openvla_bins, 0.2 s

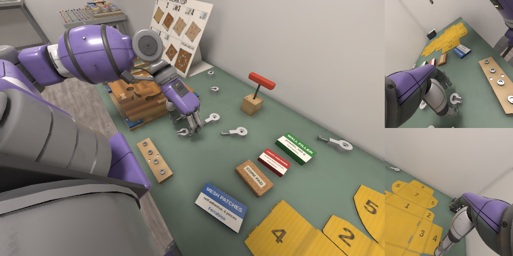R 386 297 -131, 0 65 76, 89 -34 30, 96, tips 15 -12 123, 21 106 124, 4 106 125, -13 107 122. L -28 -6 447, 0 66 76, -81 -44 38, 52, tips 15 -13 124, 24 -81 126, 7 -80 126, -10 -40 66. Base. Head 53 49. Camera 379, 0 -66 -76

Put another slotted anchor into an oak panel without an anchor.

128 128 128 128 128 128 255 128 128 128 128 128 128 128 128 128 128 128 128 128 132 134 128 127 127 114 128 124 128 128 132 128 128 133 128 128 128 128 128 128 128 128 128
